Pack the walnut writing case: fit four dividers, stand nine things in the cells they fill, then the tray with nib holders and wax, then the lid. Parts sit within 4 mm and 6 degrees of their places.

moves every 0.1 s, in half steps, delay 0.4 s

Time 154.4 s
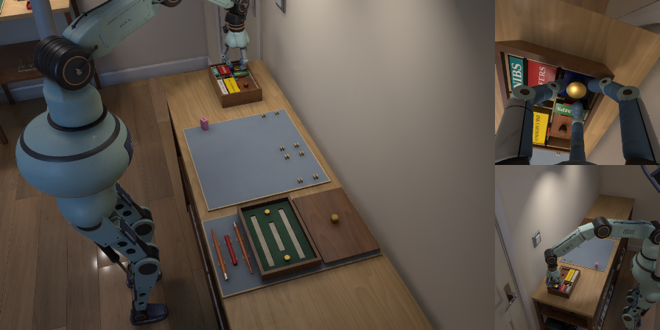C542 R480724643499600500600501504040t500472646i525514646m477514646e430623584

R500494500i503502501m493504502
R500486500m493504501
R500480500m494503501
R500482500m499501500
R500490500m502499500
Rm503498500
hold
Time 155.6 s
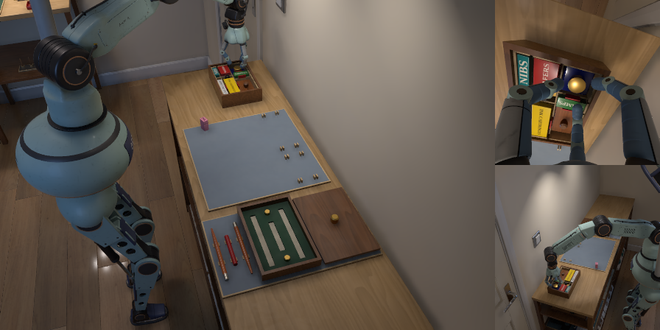C542 R480721643499600499600501504048t500469646i528516647m472516647e429621583

R470496403499532498500t500509497i488493495m512493495
R468500399497532499500t500501500i499500500m501500500
R468500399498532501500i502501501
R468500399498532501500
R468500399500532500500
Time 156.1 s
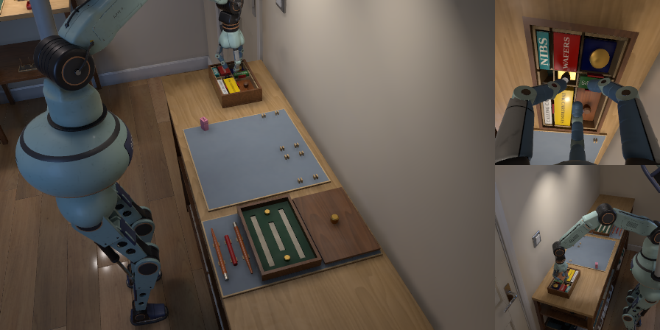C542 R474717626500600500599500485035t500474646i522512646m478512646e428605576

R468500399500532500500
R468500399498532501500m499500500
R468500399498532501500
R468500399498532501500
R467500402498532501500
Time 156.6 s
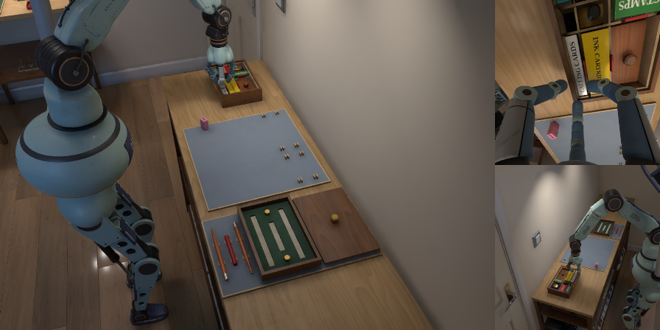C542 R466717599501600501590500456034t500474647i521512646m479513647e425588563

R468500404498532501500
R471504409500530500500
R478514428499524498500
R484522452497516499500
R492516477498508501500
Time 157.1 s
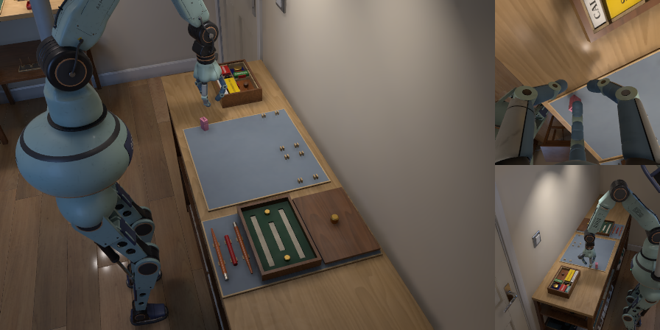C542 R456717569500600501570500428035t500474647i521512646m478513647e423577547

hold
hold
hold
R500514500498498501500
R500526500
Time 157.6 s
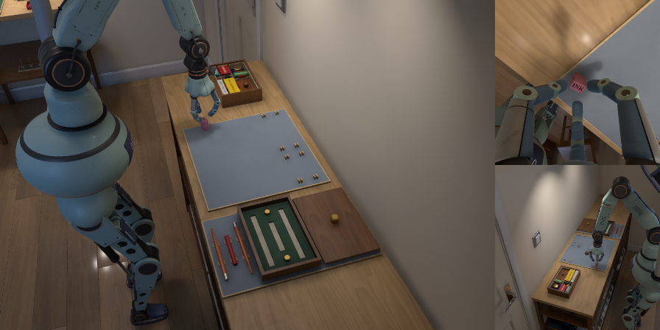C542 R452721557501600500560500420035t500474647i521512646m478513647e425576543

R501530502
R500528500
R500518500
R500506500
hold
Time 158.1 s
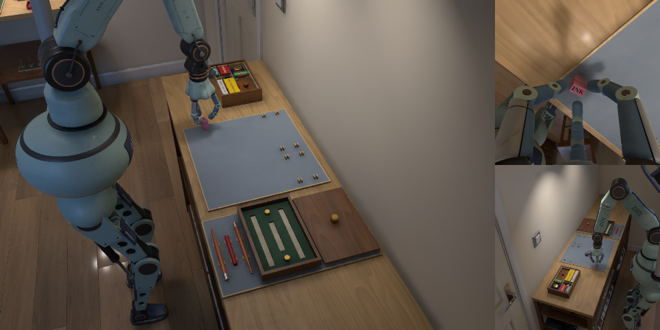C542 R452724557500600500560499420035t500474647i521512646m478513647e427578544

hold
Rt500505500i496498501m504498500
Ri492496501
Rt500505500i496498500m504498500
Rt500505500i495497500m504497500
Rt500505500m504497500
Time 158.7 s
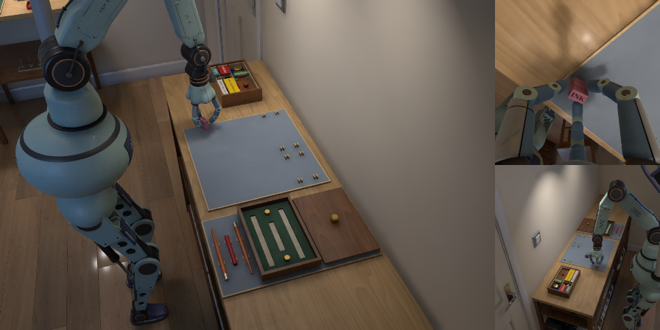C542 R452728557500600500560499420034t500475647i521512646m478512647e430581545

Rt500501499i498499499m501499499
Rt500504498i494496497m506497497
Rt500508496i489493494m510495495
Rt500510496i488493493m512494494
hold
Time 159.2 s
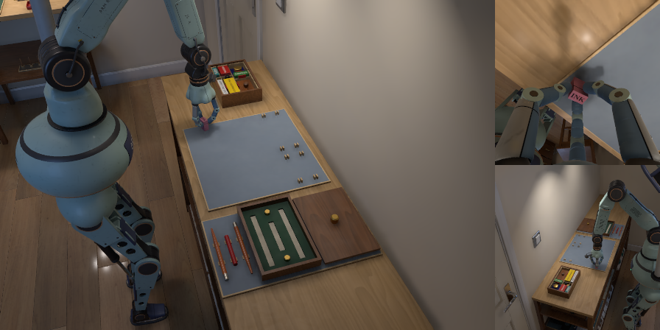C542 R452728557501600500560499420021t500482647i515509647m483509647e430581545

Ri489494494
Rm510494495
hold
R500496500
R500480500
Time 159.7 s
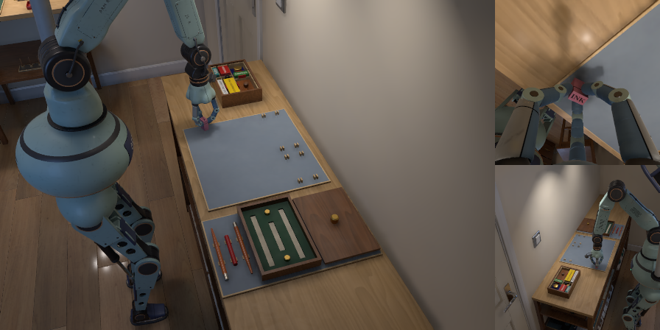C542 R452728557500600500560499420017t500483646i513508646m485508646e430581545

R500460500
R500448500
R499446503
R503452519500502500500
R505462540500506500500
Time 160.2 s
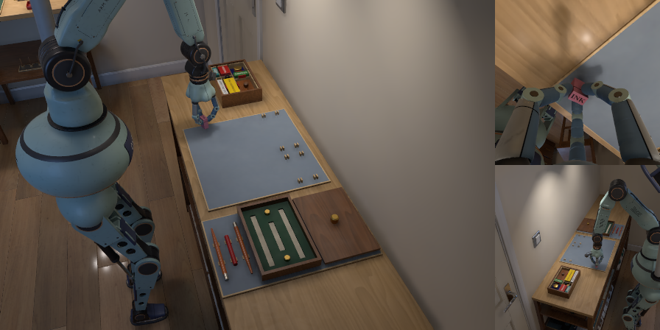C542 R452723557501600500560499420017t500483646i513508646m485508646e427578544

R509478570498510501500
R512490593501514502500
R515498603501516502500
R514500605500516500500
R514500605502514499500
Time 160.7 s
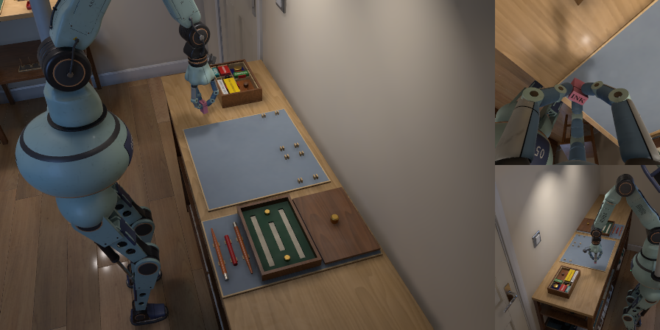C542 R453712563501600500558499418017t500483646i513508646m485508646e419572542

R513500608502516499500
R514500605502516499500
R513500604502514499500
R513502604503514501500
R513504599503514501500
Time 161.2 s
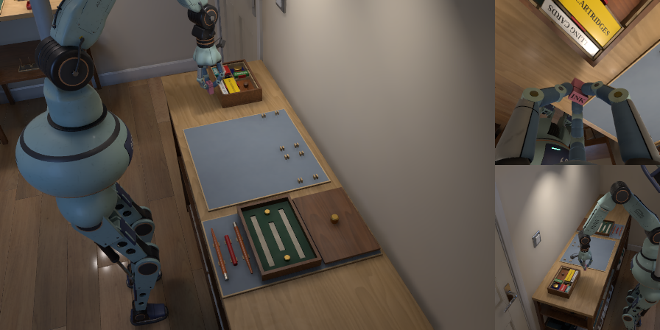C542 R457711595500600499544499410017t500483646i513508646m485508646e419580558

R511510582502512499500
R509516561502510499500
R505512531
R502504508
hold
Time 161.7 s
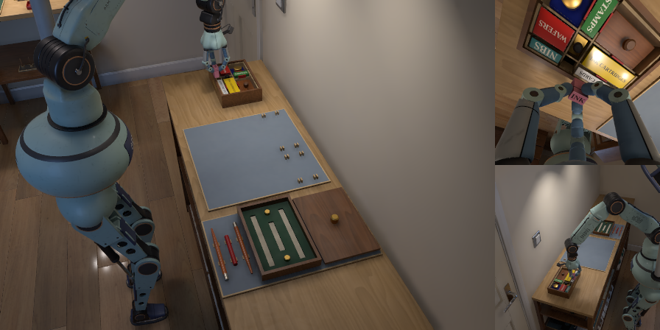C542 R461712622500600500532500405017t500483646i513508646m485508646e420591571

hold
R501504502499500503500
R504510503498498505500
R504518503
R503524501
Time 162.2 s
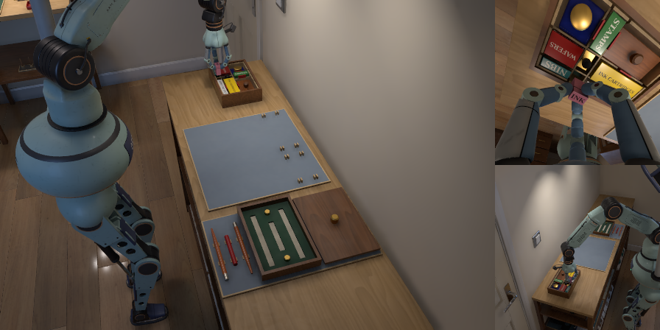C542 R461714626500600500529500404017t500483646i513508646m485508646e421594574

R500516500
R500506500
hold
hold
R498504501498500501500
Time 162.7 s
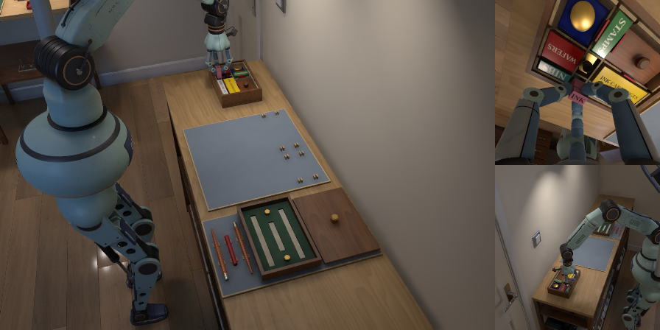C542 R462718626498600499530500405017t500483646i513508646m485508646e422597575

R498510501496502500500
R498518501
R498520501
R500512500
hold
hold
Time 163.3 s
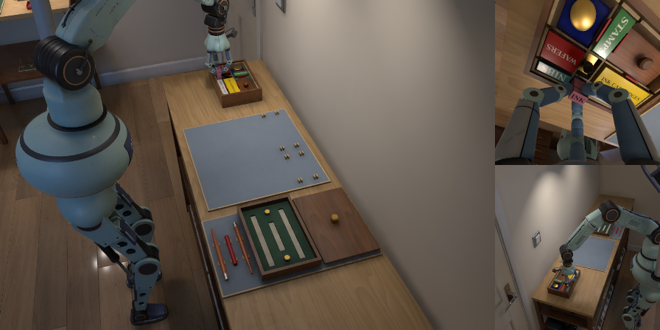C542 R462720626498600498530499404017t500483646i513508646m485508646e423599576

Rt500506497i493495496m508496496
Rt500502499i497498499m503499499
Rt500499500i501501500m499501500
Rt500497500i502502500m497502500
hold
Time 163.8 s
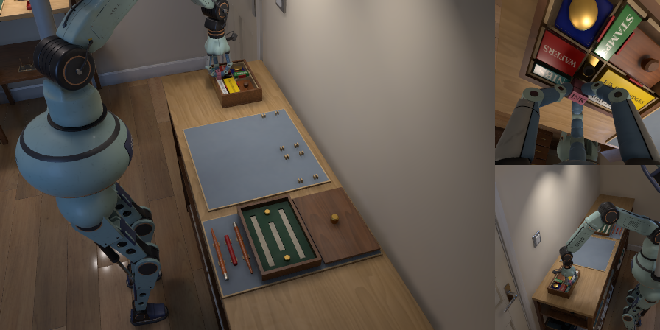C542 R461722626498600498529499404017t500483646i513508646m485508646e423601577

hold
hold
Ri501500500
hold
hold
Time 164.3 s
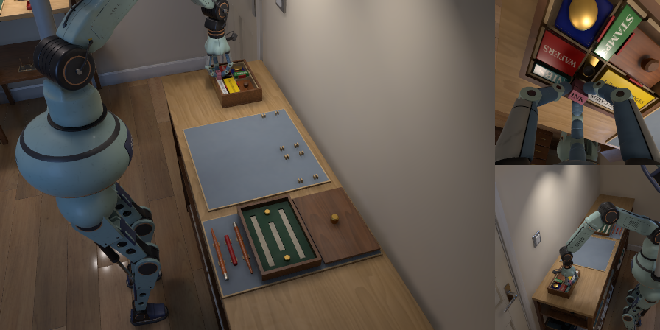C542 R461722626498600498529499404023t500480646i516509646m482510645e423601577

R500498500t500497500i504502500m497502500
R500494500t500496501m496502501
R500486500i504502501m497502501
R500484500
R500488500t500499500
Rt500499500i501501500
hold
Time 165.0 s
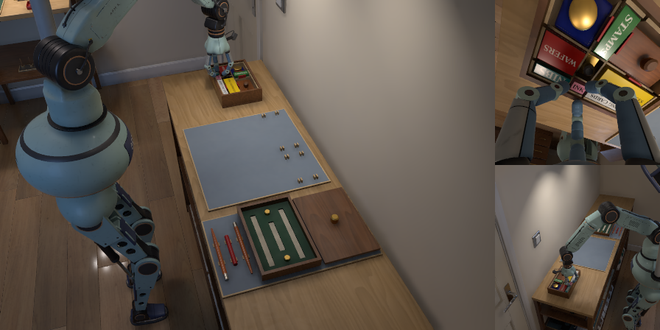C542 R461721626498600498529499404031t500477647i520511646m479512646e423600577

hold
R502494474500506500500
R507488444501512497500
R512488419502518495500
R512496401502522495500
R513500394502524495500
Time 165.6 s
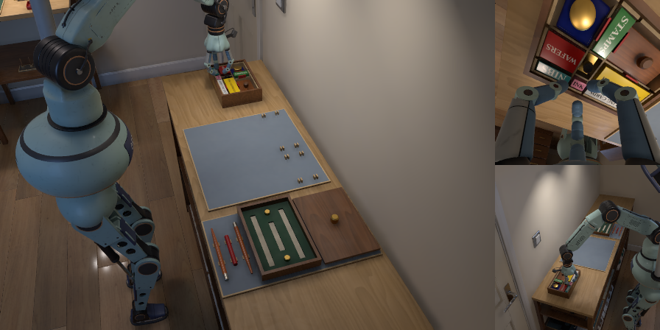C542 R461719626498600498529499404033t500476647i521512647m479512646e422599576

R513500392501526493500
R513500392501526493500
R513500392502524495500
R513500392502524495500
R515500395502524495500
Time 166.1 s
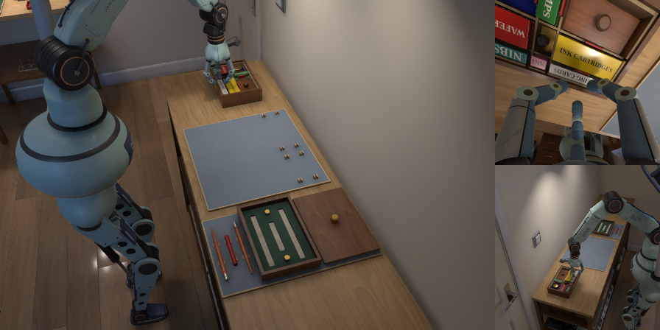C542 R464717604502600500512500401033t500476647i521512647m479512646e424588564

R515500395502524495500
R513500392502524495500
R513500394502524495500
R514500393503524496500
R514500393504526495500
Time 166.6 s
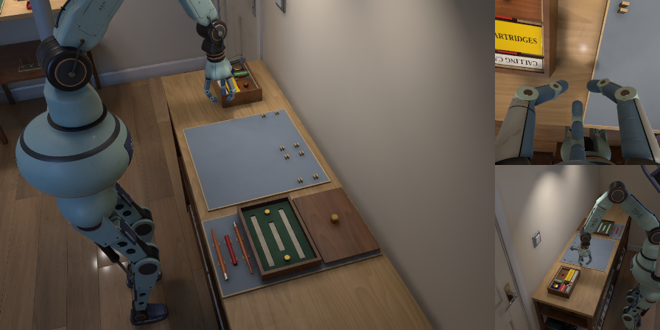C542 R469717571508600502486503401033t500476647i521512647m479512646e427579546

R513500394504524495500
R513500392504524495500
R514500393504524495500
R514500393503524494500
R514500393503524494500
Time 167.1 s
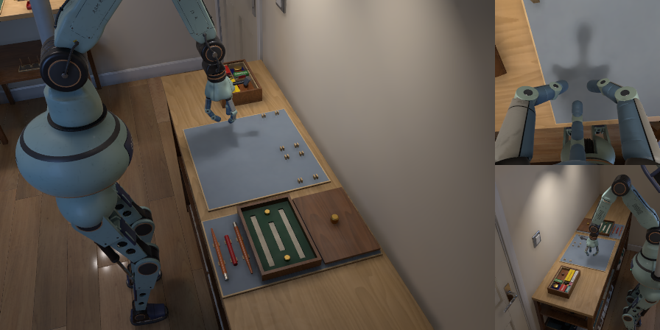C542 R472717545512599503466507406033t500475647i521512647m479512646e429576533

R513502392504524495500
R514502393506524495500
R514502393506524495500
R514500393506524495500
R513500392507524496500
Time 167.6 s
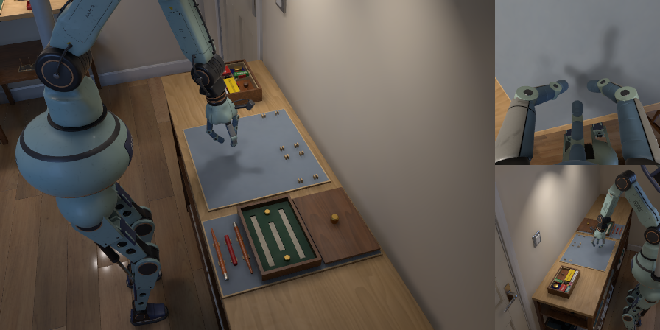C542 R477717515518598505446514417033t500476647i521512647m479512646e430576515

R515500391507524496500
R516500392505524497500
R514500393504524495500
R513500394506524495500
R514500393507524496500
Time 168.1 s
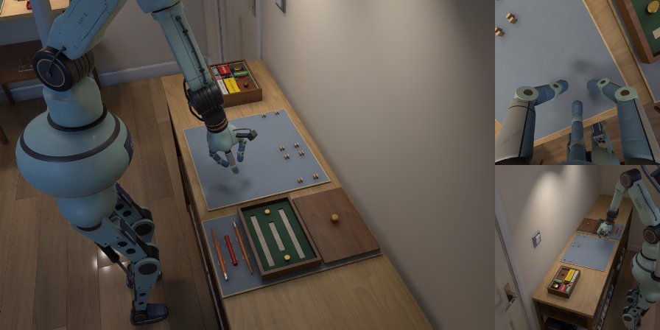C542 R480717486523597507429521432033t500476647i521512647m479512646e431578497

R514500393507524496500
R515500395509524495500
R514502396509522495500
R513508403507520496500
R509522435504516498500
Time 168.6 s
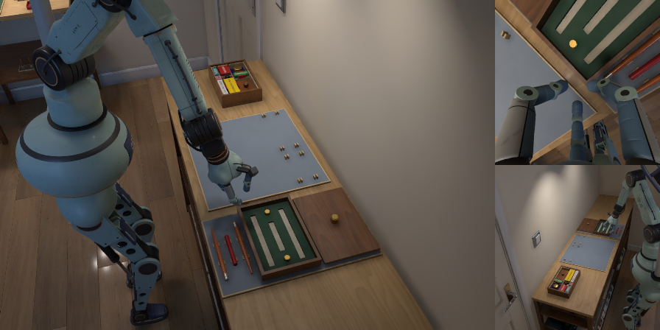C542 R485717453528596508416529454033t500476647i521512647m479512646e429586477

R507534465502508499500
R504524487
R501508497
hold
hold
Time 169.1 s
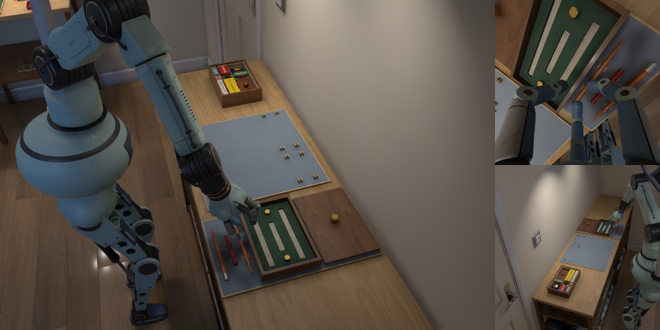C542 R488720430532594509410533471033t500476647i521512647m479512646e429594466

R506516503500502500500
R512534505
R515538503
R515530503
R516518505
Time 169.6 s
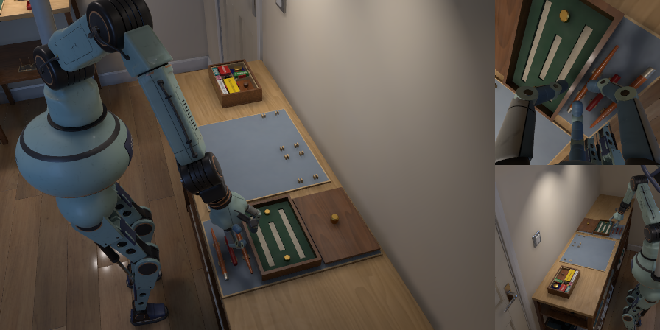C542 R488723429533594509410534472033t500476647i521512647m479512646e430597464

R516510505
R511504503
hold
Ri500499500
hold
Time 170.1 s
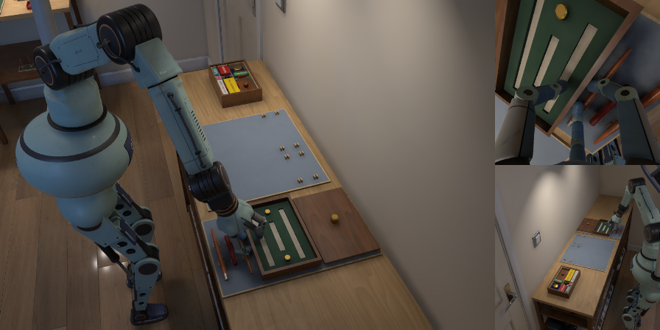C542 R492731430533594509410534473033t500476647i521513647m479513646e434603463

Rt500509500
Rt500513499
Rt500513499
Rt500515496
Rt500512496
Rt500515494
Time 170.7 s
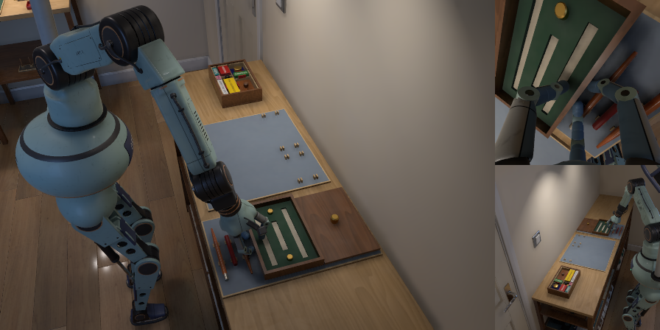C542 R493731430533594509410534473029t500483647i521513647m479513646e435604463

Rt500517493
hold
hold
Rm500496500
Ri500495500m500495500
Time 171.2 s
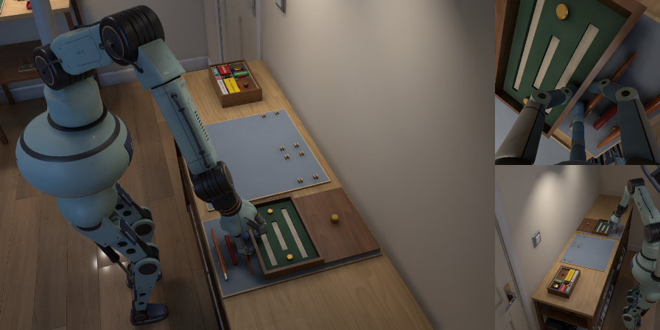C542 R493731430533594509410534473023t500493646i521515647m479515647e435604464

hold
hold
R498482501
R500462500
R502446499
R500442500
